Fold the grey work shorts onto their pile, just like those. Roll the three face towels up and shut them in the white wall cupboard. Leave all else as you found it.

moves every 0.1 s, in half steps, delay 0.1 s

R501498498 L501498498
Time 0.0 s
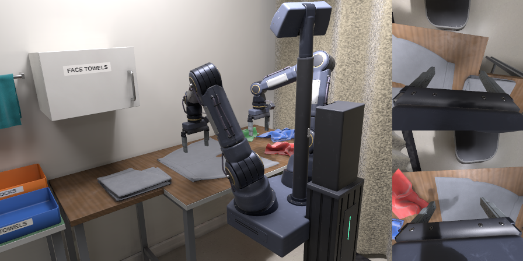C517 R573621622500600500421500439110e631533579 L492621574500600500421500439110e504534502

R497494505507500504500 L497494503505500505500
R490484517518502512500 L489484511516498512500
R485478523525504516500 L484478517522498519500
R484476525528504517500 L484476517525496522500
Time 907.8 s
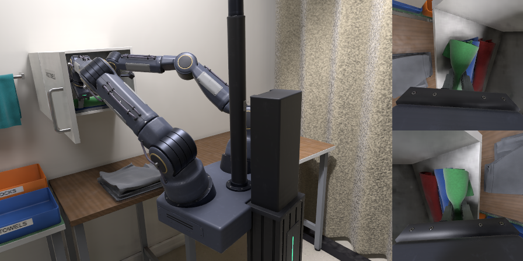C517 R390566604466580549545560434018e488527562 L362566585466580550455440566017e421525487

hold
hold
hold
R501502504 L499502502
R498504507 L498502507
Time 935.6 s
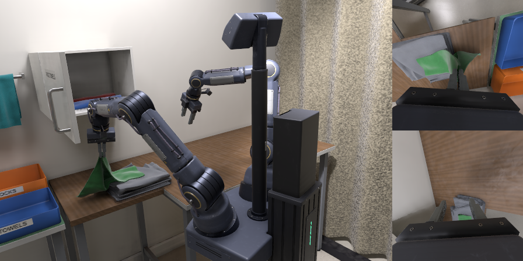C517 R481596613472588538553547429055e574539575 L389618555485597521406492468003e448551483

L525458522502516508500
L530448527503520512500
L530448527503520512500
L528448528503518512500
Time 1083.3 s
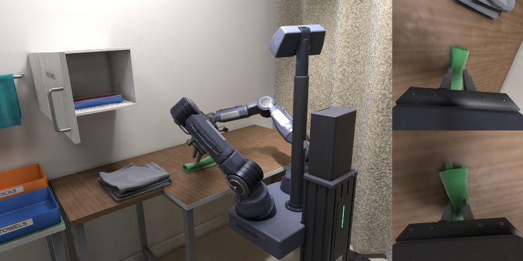C517 R519666649510599486557483420019e587590639 L489653621477592531445461574025e483569533

L510500514474500480540
L508500514472500481540
L506502513472500481534
L504502514472500481500
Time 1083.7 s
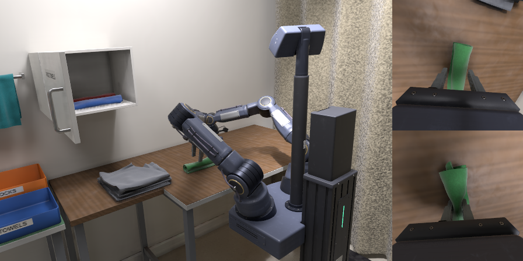C517 R519666649510599486557483420019e587590639 L491653624491599513442484580064e481576542

L502502516472500481500
L500502516474500480500
L500502516474500482500
L501500512479500485500
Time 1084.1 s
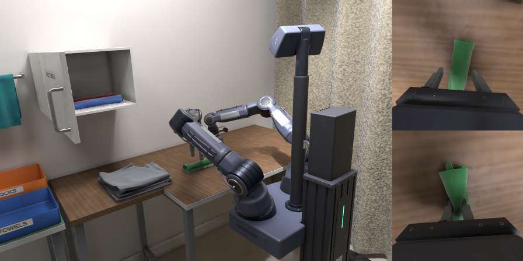C517 R519666649510599486557483420019e587590639 L491654628505600494441508580070e481585554

hold
L500498500498500499500
hold
hold
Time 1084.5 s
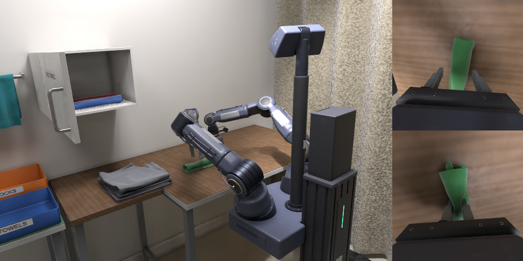C517 R519666649510599486557483420019e587590639 L491654629509599489442514580070e481587557

L500512500498500501500
L500524500496502499500
L500530500495502497500
L500528500
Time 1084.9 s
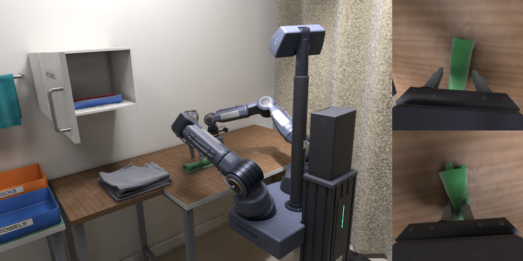C517 R519666649510599486557483420019e587590639 L491658629510599486442517580070e481590559

L500528500
L501530498500502500500
L501530498e491522506
L499526498
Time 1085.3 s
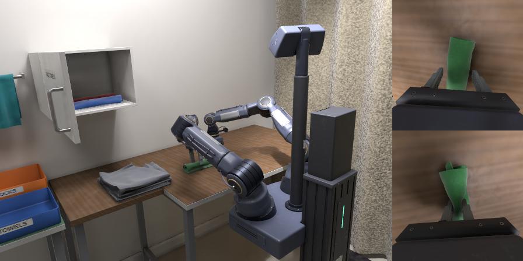C517 R519666649510599486557483420019e587590639 L491664629510598485443518580070e480593560

L500516500
L502506499
hold
L501498498500500500497
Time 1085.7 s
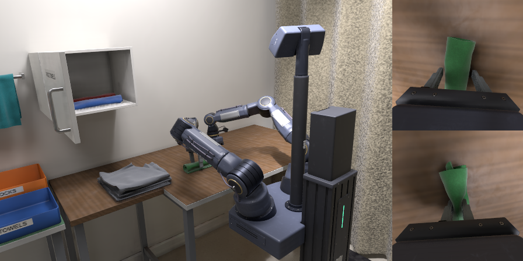C517 R519666649510599486557483420019e587590639 L491667629510598486443518580070e480594561

hold
hold
hold
L502498499500500500497
hold
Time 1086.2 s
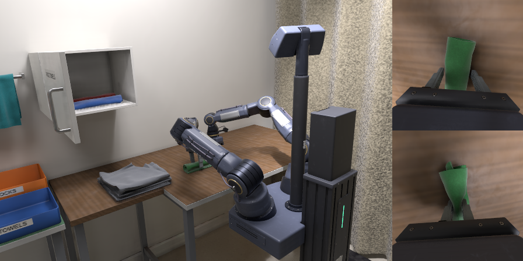C517 R519666649510599486557483420019e587590639 L491667629510598485443518580065e480594561

L502498499500500500497
L499498498
L499498498500500500497
hold
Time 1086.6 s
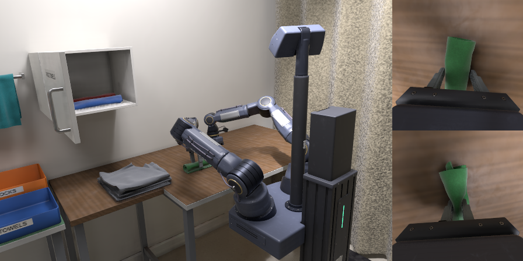C517 R519666649510599486557483420019e587590639 L491667629510598485443518580059e480594561

L502498499500500500497
hold
L501498498500500500497
hold
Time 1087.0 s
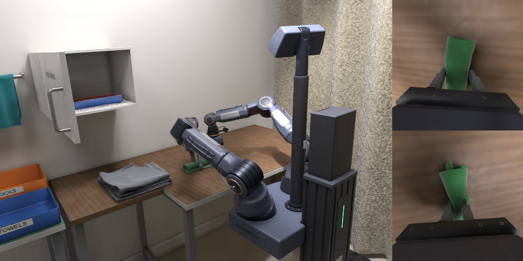C517 R519666649510599486557483420019e587590639 L491666629510598485443518580053e480594561

L499498498501500502497
hold
L502498499
hold
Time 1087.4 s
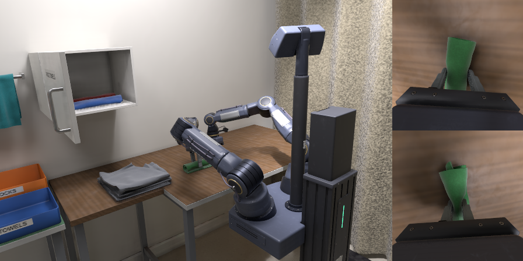C517 R519666649510599486557483420019e587590639 L491666629509598485443517580050e480594561

L502498499500500500497
hold
L501498498500500500497
hold
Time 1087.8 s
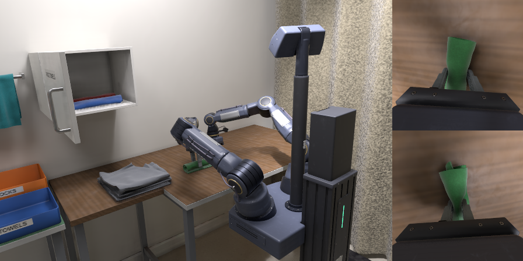C517 R519666649510599486557483420019e587590639 L491666629509598485443518580044e480594561

L499498498502500499497
hold
hold
hold
